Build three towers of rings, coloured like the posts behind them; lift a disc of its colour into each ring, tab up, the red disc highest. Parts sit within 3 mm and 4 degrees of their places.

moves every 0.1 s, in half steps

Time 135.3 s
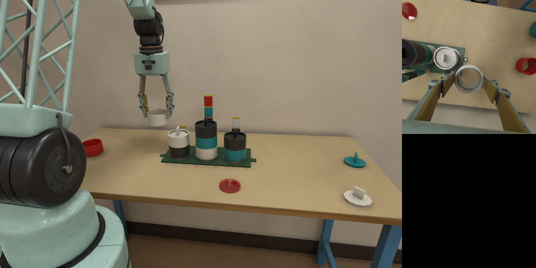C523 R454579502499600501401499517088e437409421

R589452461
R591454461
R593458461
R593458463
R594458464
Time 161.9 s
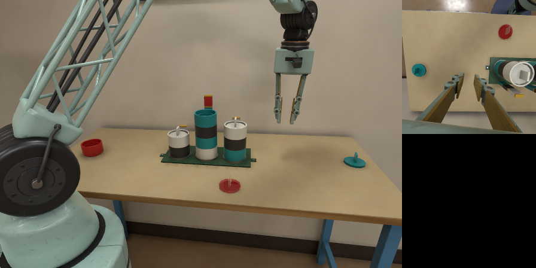C523 R580579471498600500404498529034e501427412

R609532484499506494500
R607534485499504494500
R607536487501504494500
R607538485501506496500
R605540487501506496500
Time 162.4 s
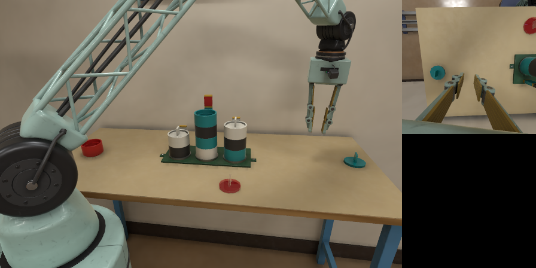C523 R608588467498600500406498534034e521443414

R607540487
R607540485501504494500
R605542485499506494500
R597542488
R587542490501504496500
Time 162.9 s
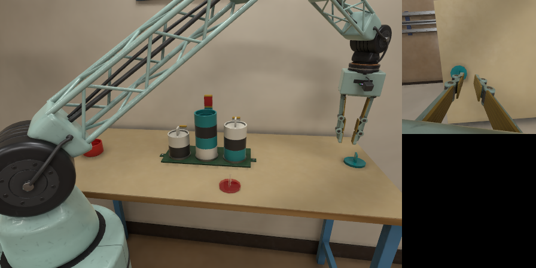C523 R635598463498600499407498537034e540464414

R567534491
R546528495
R524518496
R510508498
hold
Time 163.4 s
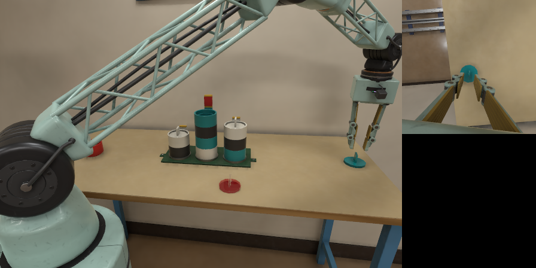C523 R644603462499600500407499538034e547474414

hold
R498502500500500498500
hold
hold
R502508502
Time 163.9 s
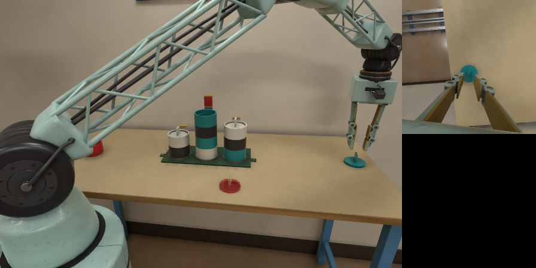C523 R644603462500600500407500538034e546473414

R500520502
R500536500
R500540500
R500540500
R500534500500500500466
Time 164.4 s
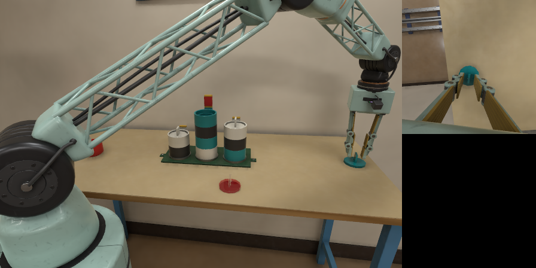C523 R644613462500600500407500538034e548477415

R500522500
R500512500
hold
hold
hold
hold
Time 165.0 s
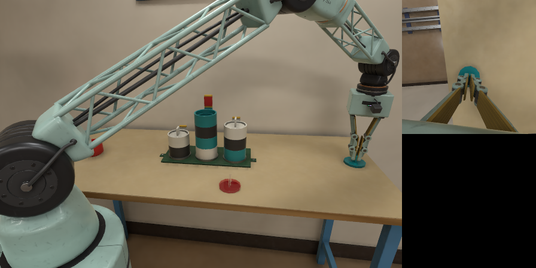C523 R644615462500600500407500538005e549479415

R500486500
R496470501
R480462503
R461464506
R435462509
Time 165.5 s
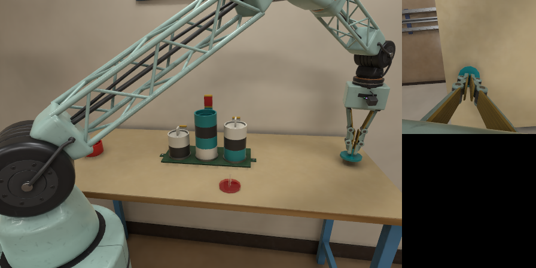C523 R638607463501600500407500538005e545472415

R417454512498498500500
R407452513498496502500
R403454514499494504500
R403456512499494504500
R403456514499496504500
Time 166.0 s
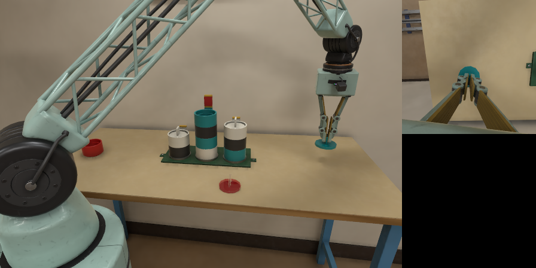C523 R612595467502600501406502534005e527450415

R403458514499496504500
R403458514499494506500
R403456514
R403458514497496507500
R401460514497494505500
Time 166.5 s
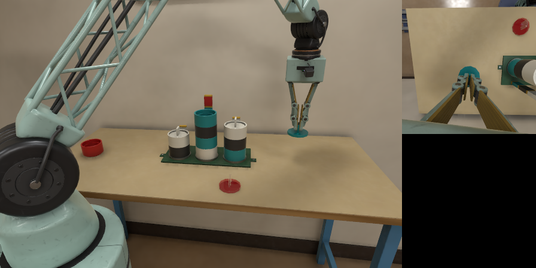C523 R586584470502600500405502530005e508433413

R401460514499494504500
R403458512499496504500
R403458514499496504500
R403456514499494506500
R405454513
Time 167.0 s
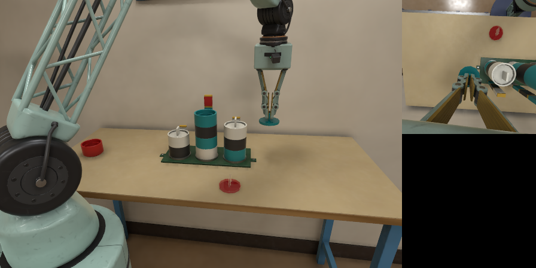C523 R559573474502600500403502525005e488419411

R405454513499496504500
R405454515499494504500
R405454513499494504500
R403456514
R401462514499496506500
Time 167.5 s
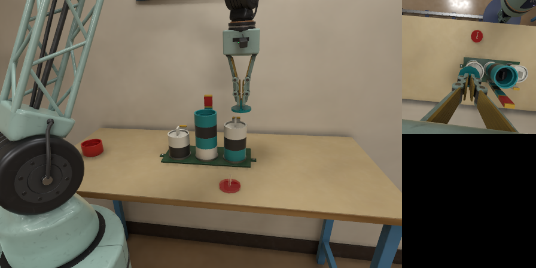C523 R533561477502600500402502522005e469409405

R399466516499494504500
R399474516499494504500
R399482514
R409498515501498506500
R425510512501498506500
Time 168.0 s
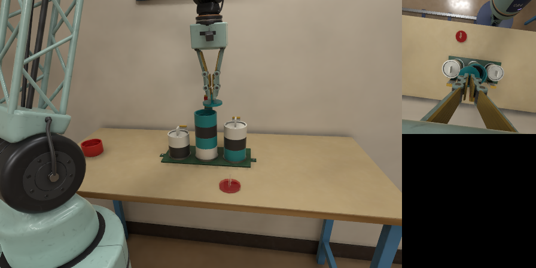C523 R507557481502600500402502518005e454403401

R453518508
R476522504
R492516503
hold
hold
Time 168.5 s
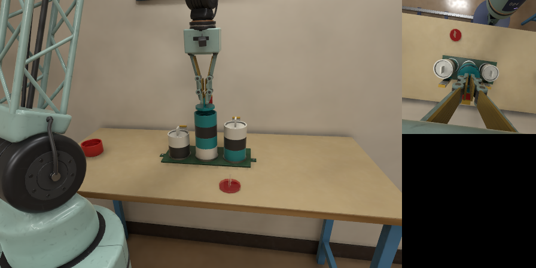C523 R502560481500600500402500518005e452404402

hold
R500508502
R502516502
R502522502
R500524500
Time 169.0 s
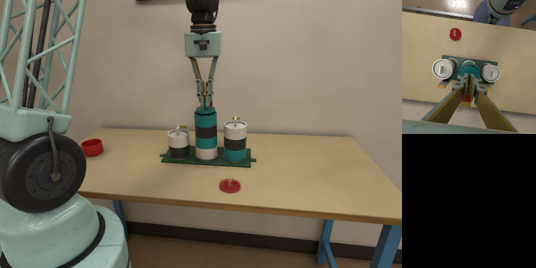C523 R502564482500600500402500518005e453405404

R500526500
R500524500
R500518500
R500514500
hold
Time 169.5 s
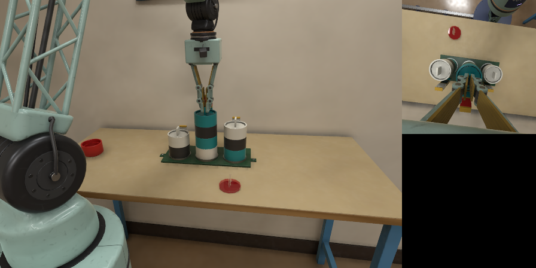C523 R502569482500600500402500518005e455406407

hold
R500504500500498500516
hold
hold
hold
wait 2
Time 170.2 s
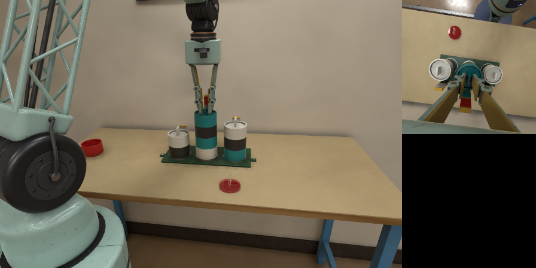C523 R502569482500600500401500517022e455406407

R500484500
R500458500
R490444502
R474450504
R449468508
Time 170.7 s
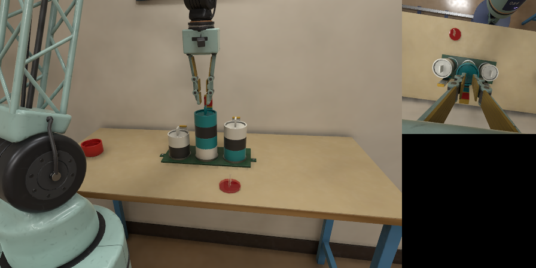C523 R500559482500600500401500517022e451403402

R419486511
R399506516500500500540
R395520517500500502540
R397532515501500504540
R399542516501500504540
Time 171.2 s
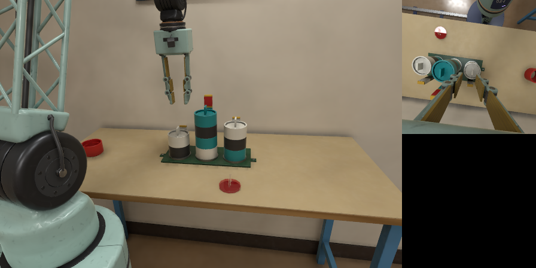C523 R475561486502600500402502517051e440401402

R399546514501500504540
R401546514501500504540
R401544514501500506531
R397540515
R397538515
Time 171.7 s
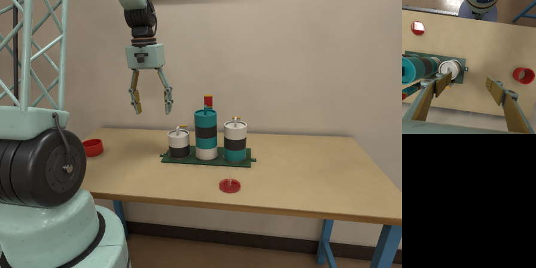C523 R447573490502600499402502518110e431404410

R395536515
R397536515
R397536515
R397538515
R397538517
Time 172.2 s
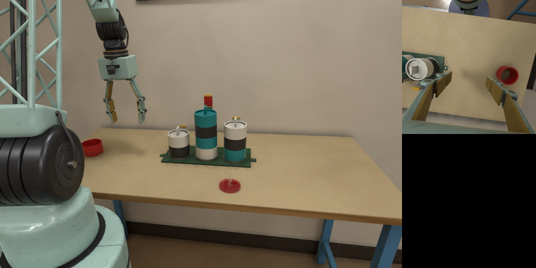C523 R419583494502600499402502518110e419407420

R397538517
R397538515
R397540515
R397540517
R405538513
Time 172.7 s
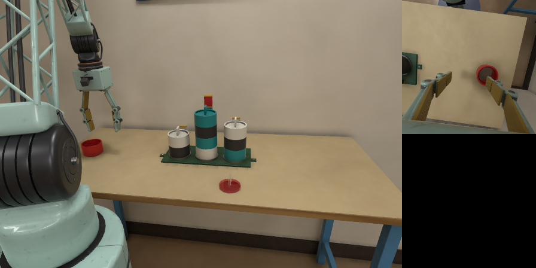C523 R392593498502600499402502518110e404414430

R415534512
R433528511
R455520507
R474512504
R490506502
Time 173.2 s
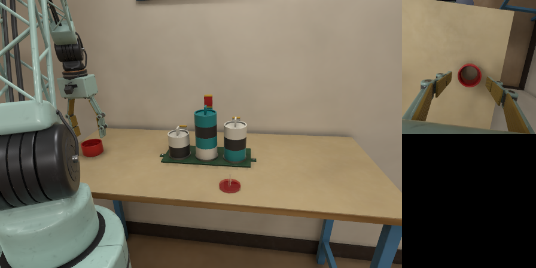C523 R376600500501600499402501517110e394418436

hold
hold
hold
R500510502
R500522502
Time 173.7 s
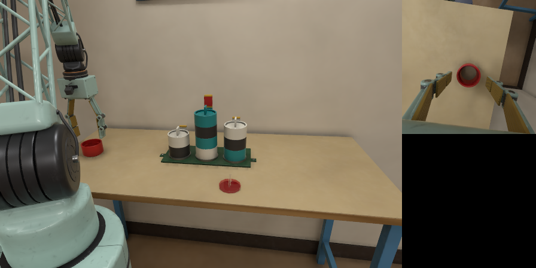C523 R376601500500600500402500517110e395419437

R500534500
R500538498
R500536500
R500532500500500500460
R500522500502500500460
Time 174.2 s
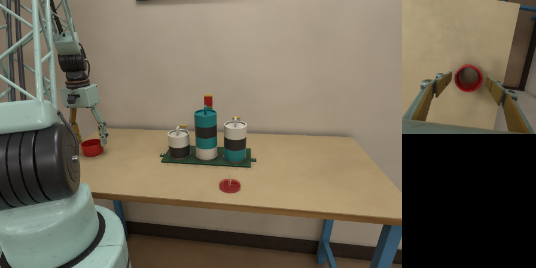C523 R376610500500600499402500517110e393424444

R500512500502500500460
hold
R500502500500500500460
R500500500500500500460
R500500500500500500490
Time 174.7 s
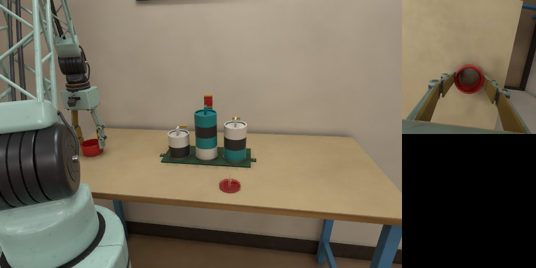C523 R376612500500600500402500517088e392424444

R500500500500500500490
R500500500500500500490
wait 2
R500486500
R502470500
R518460497
R538458494
R563454492
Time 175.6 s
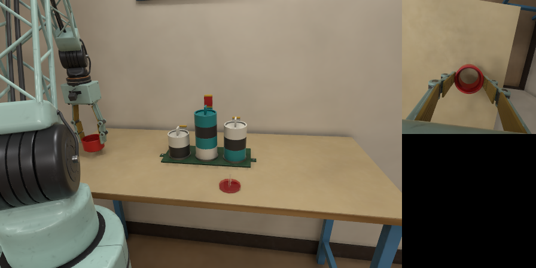C523 R380605500500600500402500517088e396420439

R579448489
R589448487
R591448485
R593448487
R593448487
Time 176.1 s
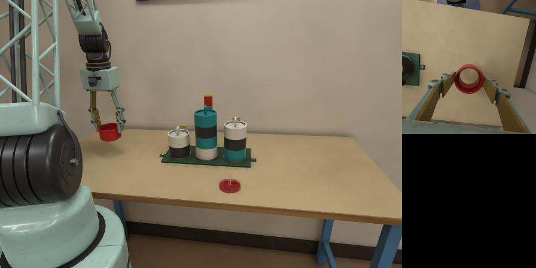C523 R403591496498600501402498517088e412411426

R595450487
R593450487
R595452487
R595452487
R595452487
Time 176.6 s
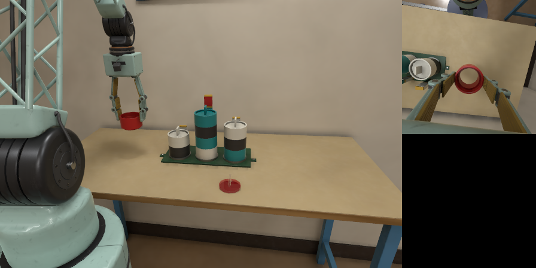C523 R429578493498600501402498517088e425405414

R595452485
R597454486
R597456486
R595454487
R595452487
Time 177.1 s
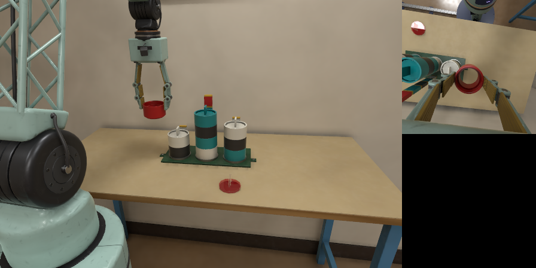C523 R454565489498600501402498517088e434401403

R595450487
R593450487
R593450487
R595452487
R599460488
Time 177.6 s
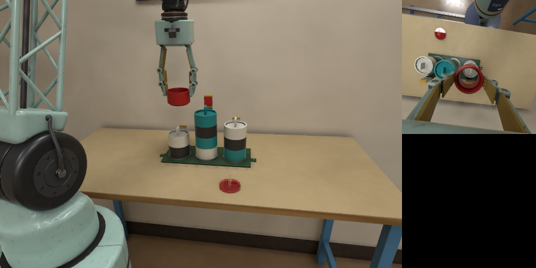C523 R480552485498600501402498517088e441400396

R599472486
R589490488
R573504490
R548516496
R526522498
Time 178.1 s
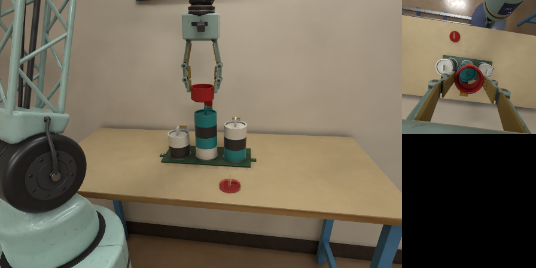C523 R501550481498600501402498518088e449401397

R510516500
hold
hold
hold
R500510500
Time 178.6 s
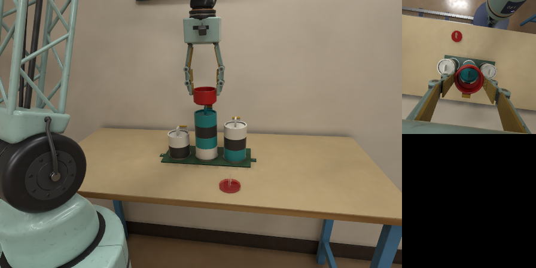C523 R502552481500600500402500517088e450402398

R500524500
R500532500
R500530498
R500524498
R500520500
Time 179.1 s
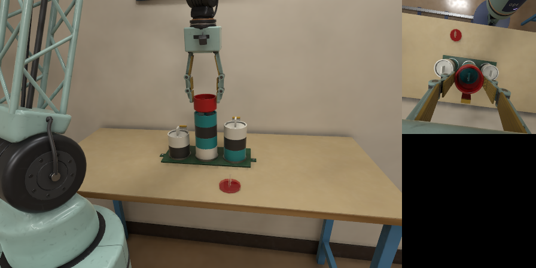C523 R502560481500600500402500517088e452403402

R500514500
R500512500
R498510500
R498510500
R500506500
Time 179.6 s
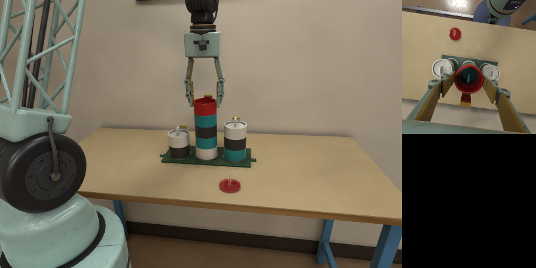C523 R502563481500600500402500518088e453404404

hold
hold
R500504500500500500510
R500504500500500500505
hold
hold
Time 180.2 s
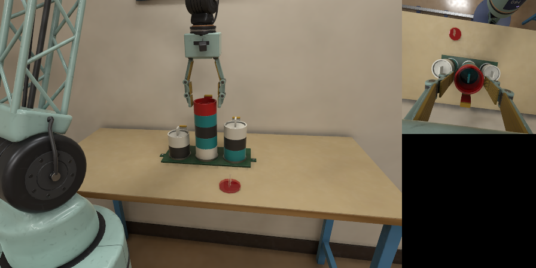C523 R502564481500600500402500518098e453405404

hold
hold
R500484500
R500458500
R501444492
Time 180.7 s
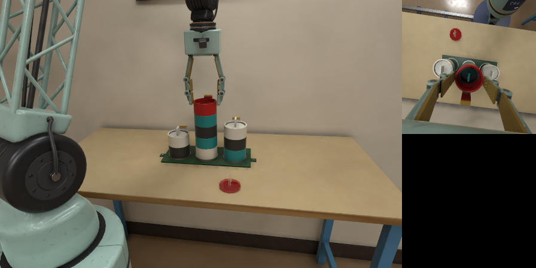C523 R502560481500600500402500518093e452403402

R504450477
R511468454
R516484426
R518508414500500500460
R522532413498502500460
